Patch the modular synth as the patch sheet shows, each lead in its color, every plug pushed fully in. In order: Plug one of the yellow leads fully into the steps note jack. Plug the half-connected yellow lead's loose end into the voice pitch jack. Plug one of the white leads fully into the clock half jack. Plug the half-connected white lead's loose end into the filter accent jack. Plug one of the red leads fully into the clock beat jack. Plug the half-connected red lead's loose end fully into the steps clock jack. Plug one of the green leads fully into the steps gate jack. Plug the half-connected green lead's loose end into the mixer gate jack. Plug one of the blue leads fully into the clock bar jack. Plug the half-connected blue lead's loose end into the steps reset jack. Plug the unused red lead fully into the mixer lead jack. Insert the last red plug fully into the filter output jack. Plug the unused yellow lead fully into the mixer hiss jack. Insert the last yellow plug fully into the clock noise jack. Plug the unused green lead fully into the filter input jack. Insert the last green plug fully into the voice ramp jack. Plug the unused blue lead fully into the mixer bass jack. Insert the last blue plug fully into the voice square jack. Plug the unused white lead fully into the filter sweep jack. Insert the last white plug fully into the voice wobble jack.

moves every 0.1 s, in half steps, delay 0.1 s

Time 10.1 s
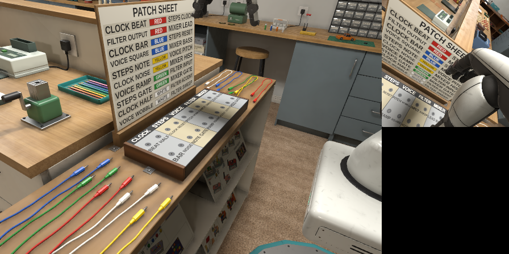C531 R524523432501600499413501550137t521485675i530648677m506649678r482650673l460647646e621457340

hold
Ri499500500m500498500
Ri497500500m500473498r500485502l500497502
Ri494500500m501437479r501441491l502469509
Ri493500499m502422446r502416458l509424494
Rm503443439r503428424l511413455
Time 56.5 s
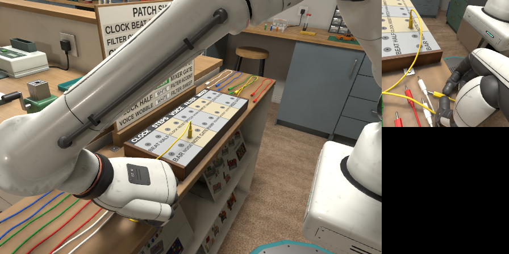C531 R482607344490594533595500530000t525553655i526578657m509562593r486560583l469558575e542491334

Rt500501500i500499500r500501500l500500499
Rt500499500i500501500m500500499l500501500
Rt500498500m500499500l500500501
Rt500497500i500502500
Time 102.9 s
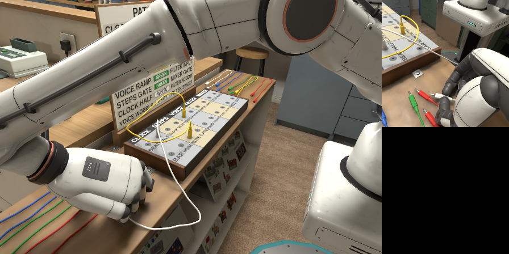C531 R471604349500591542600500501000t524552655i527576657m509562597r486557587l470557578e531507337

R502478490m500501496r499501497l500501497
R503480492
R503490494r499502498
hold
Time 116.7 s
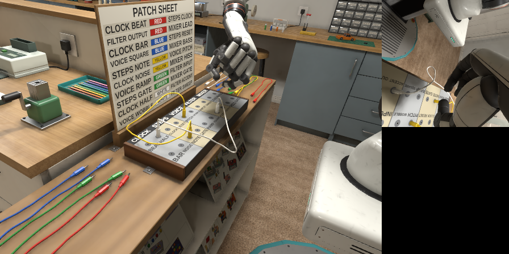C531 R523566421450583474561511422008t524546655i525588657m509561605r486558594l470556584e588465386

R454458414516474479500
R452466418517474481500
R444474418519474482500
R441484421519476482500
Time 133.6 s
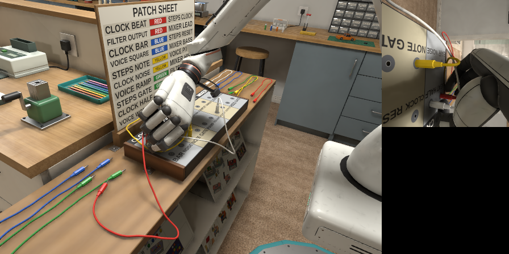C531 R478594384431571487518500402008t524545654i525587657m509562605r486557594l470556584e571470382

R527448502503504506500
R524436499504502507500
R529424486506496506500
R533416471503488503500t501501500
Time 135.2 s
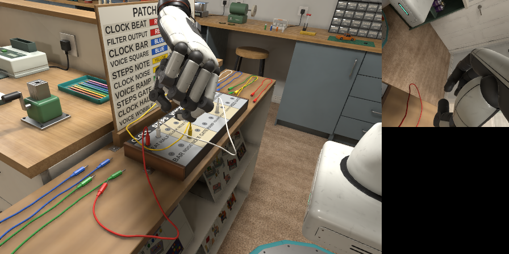C531 R494560355466586463572498430008t525546654i525587657m509562605r486557594l470556584e578462366

R501516466512470483500
R495520466513472482500
R491524470514472483500
R486528471517472486500
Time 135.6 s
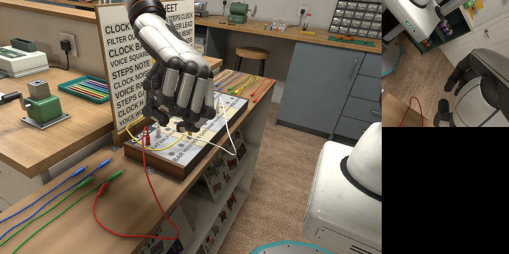C531 R495563347487593466585493448008t525546654i525587657m509562605r486557594l470556584e567467363

R481530474520474486500
R472528480521474488500
R461530485523474492500
R451530489526476498500
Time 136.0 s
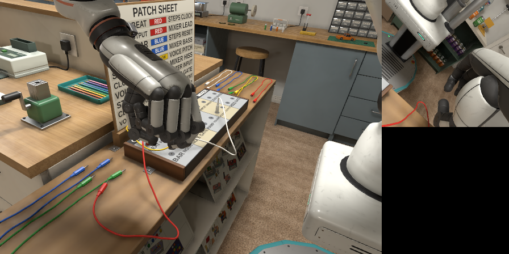C531 R491570343504598479593489466008t525546654i525587657m509562605r486557594l470556584e553476357

R441530493528478501500
R435528496530478502500
R434524497530480505500
R435520496531480509500
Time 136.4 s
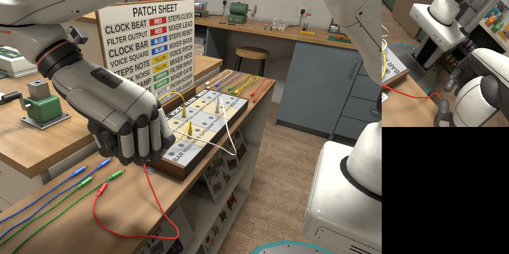C531 R478577342509600501598492482008t525546654i525587657m509562605r486557594l470556584e539491349

R439518495531482512500
R442522492531482512500
R453542492527486508500
R465562492521490505500
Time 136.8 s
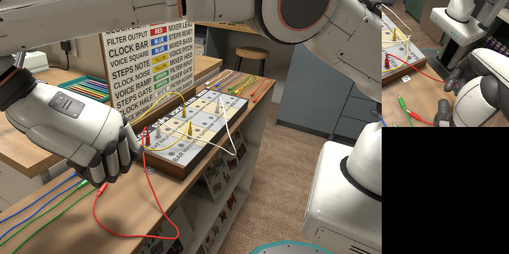C531 R463584342501596527600500497008t525546654i525587657m509562605r486557594l470556584e529512338

R480560497513494502500
R493544498
R497522500
R499506501499498501500
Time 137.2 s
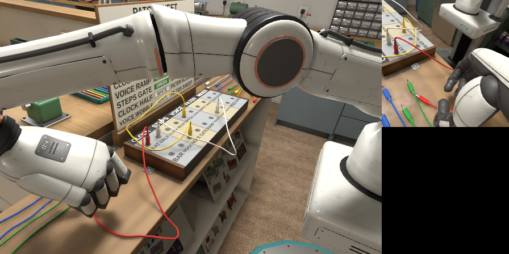C531 R459595342501594535600499500008t525546654i525587657m509562605r486557594l470556584e526521336

hold
hold
hold
hold
R504496501
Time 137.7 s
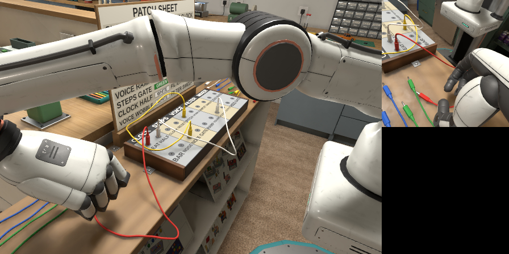C531 R459596342500594534600500501008t525546654i525587657m509562605r486557594l470556584e526522336

hold
hold
hold
R504508516
R502520531
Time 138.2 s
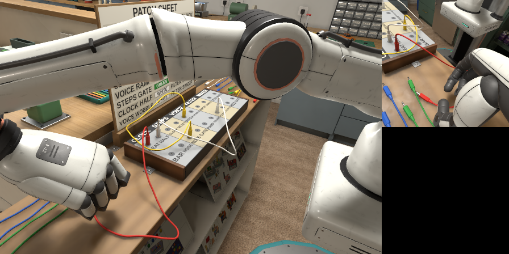C531 R459596342500594534600500501008t525546654i525587657m509562605r486557594l470556584e526522336

R502524540
R502524534
R504522524
R503522514
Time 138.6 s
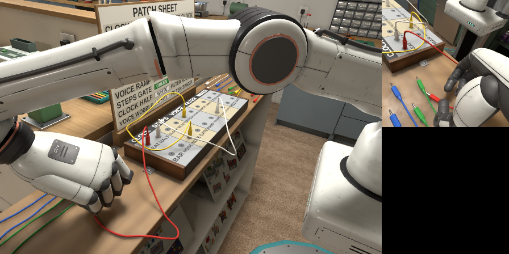C531 R459601349500594534600500501008t525546654i525587657m509562605r486557594l470556584e526521339

R501522507
R501520504
R503512503
hold
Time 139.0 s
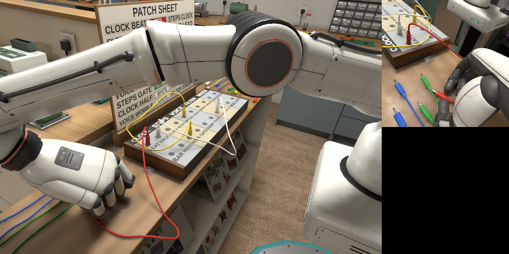C531 R459607351500594534600500501008t525546654i525587657m509562605r486557594l470556584e525523340

Rt499499501
hold
Rt499501501i500497500
Rt500504501i501495500
hold
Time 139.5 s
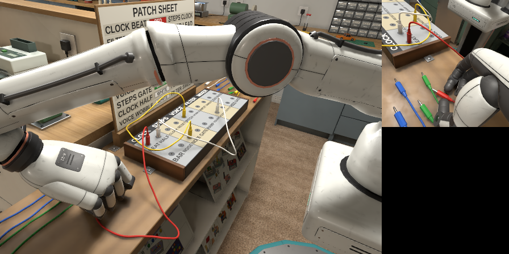C531 R459607351499594534600500501006t524547654i525586657m509562605r486557594l470556584e525523340

Rt500504500i501495500
Rt500504500i500495500
Ri500495500
Rt499503500i500495500
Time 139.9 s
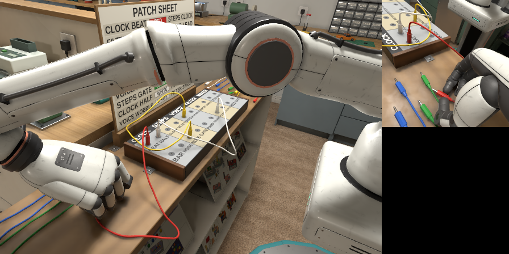C531 R459607351499594534600500501000t525551655i526580657m509562605r486557594l470556584e525523340

Rt499504500i500498500
Rt499500499
Rt500503498i501497498m500500499r500500499l500500499
Rt500504498i501495497m500500495r500500496l500500496
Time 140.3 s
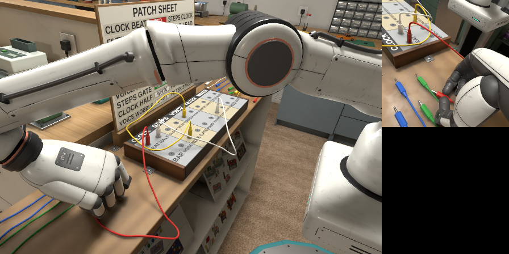C531 R459607351499594534600500501000t525551655i526579657m509562605r486557594l470556584e525523340

R504496501l501501496
R504490501m500500495r500500496l501501496
R504484499m500500496r500500496l501501497
R503480497m500500496r500500496l500501497
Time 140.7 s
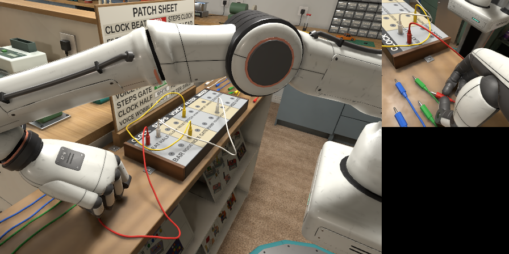C531 R459606351500594534600500501000t524552654i527577656m509562600r486557590l470556580e525522340

R504478496m500500496r500501496l500501497
R504478493m500500496r500501496l500501497
R503478492m500500496l500501497
R503482492m500501497r499501497
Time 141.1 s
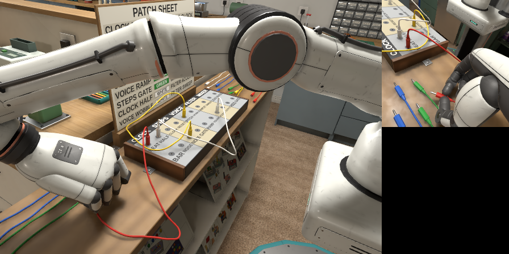C531 R459602350500594534600500501000t524552654i527577656m509562595r486558585l470558576e526520340

R503490494
hold
Rr500502499
hold
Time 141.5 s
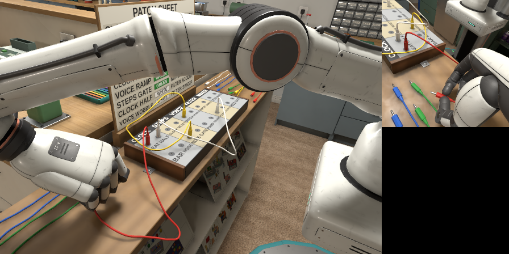C531 R459600349500594534600500501000t524552654i527577656m509563592r486558582l469558574e526520339

R504492501t501504498i501496498
R506472500497502503500t501507497i501493497
R506446500494502506500t501509496i501492496m500500499r500501499l500500499
R507420502490502507500m500500498r499501498l500501499
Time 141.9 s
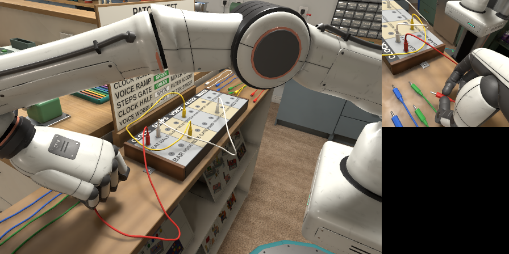C531 R459598349499594533600501500000t525552654i527577656m509563592r486560582l469558574e526518340

R513406502487504510500i502491495m500501498l500501498
R521398505484506510500
R530398508481508510500
R548408515476512507500
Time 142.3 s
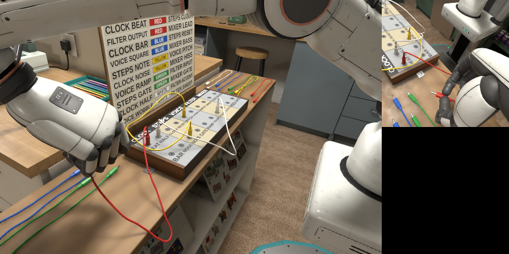C531 R460579348493597525600508498000t524552654i527577657m509564590r485561580l469560573e533501343

R566420520470514504500
R573430521467516504500
R569438522467518506500
R560450528469520508500
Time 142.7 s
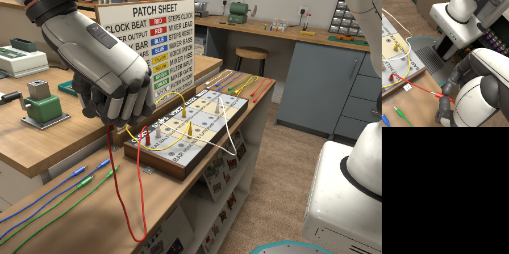C531 R472561351488599506598513486000t525552654i527577657m509564590r485561580l469559572e549480351

R549464533470522507500
R535482536472522505500
R530496540473524507500
R526510544473526507500
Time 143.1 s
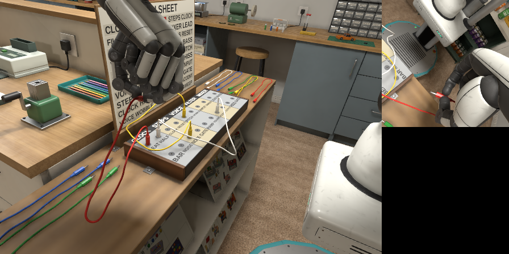C531 R482552356480597486593515468000t525552654i527577657m509564590r485561580l469559572e564469359

R523520544474526505500
R522526543476526504500
R523528541477526505500
R523524541480528508500
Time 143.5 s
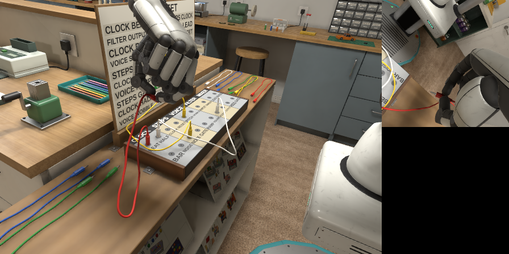C531 R486556365471592473584511447000t525552654i527577657m509564590r485561580l469559572e570466366

R522518543483528511500
R516510543484528515500
R513504546486530517500
R510500545490528515500
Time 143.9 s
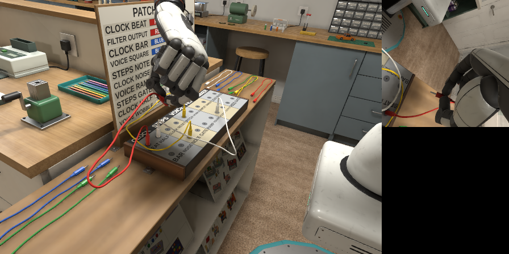C531 R489561374457584468569508428000t525552654i527577657m509564590r485561580l469559572e577464371

R509500547491528517500
R503502550493530518500
R499502554494530520500
R492500555497528520500
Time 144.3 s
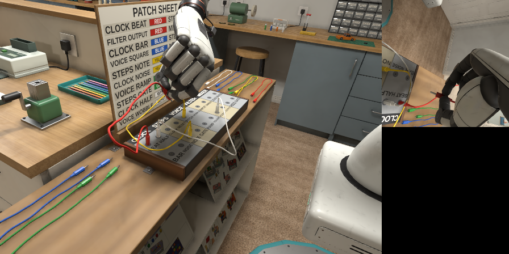C531 R489561385440575473550509414000t525552654i527577657m509564590r485561580l469559572e584462373

R486502558500528520500
R483514552500524514500
R485526542498518510500
R490538524496510501500
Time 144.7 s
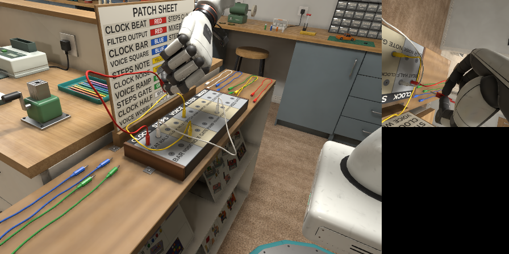C531 R485562398426565485530512406000t525552654i527577657m509564590r485561580l469559572e586462376

R496546510496504496500
R497550503494502494500t501508497i501492496m500500499r500501499
R500550500493500493500t501507497i501493496
R503548500493500493500t501504499i500496498
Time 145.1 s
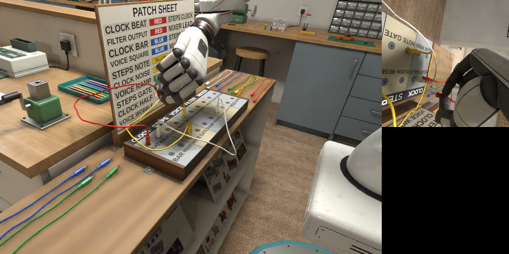C531 R483572401426566485526508404000t525552654i527577657m509564590r485561580l469559572e581465382

R500548500493500493500
R500544500494500494500m500500501r500500501l501500501
R501538499496500493500t501505498
R503520500r499500500l501500500
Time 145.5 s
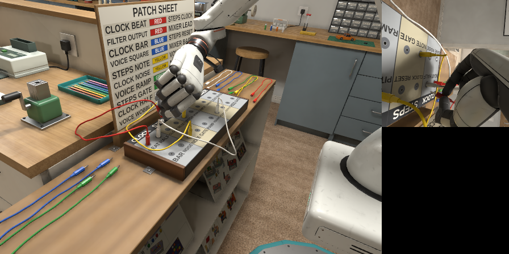C531 R483583401430569481527501404000t525552655i526577657m509564589r486561579l469560572e575470388

Ri501495497r500500499
Rm500500499
hold
hold
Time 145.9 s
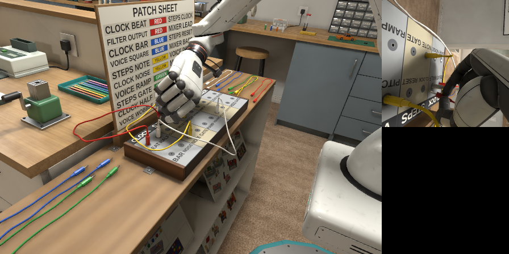C531 R484586401431570481527500404000t525552655i526577657m509564589r486561580l469560572e573472389

hold
R501498499
R500498497
hold
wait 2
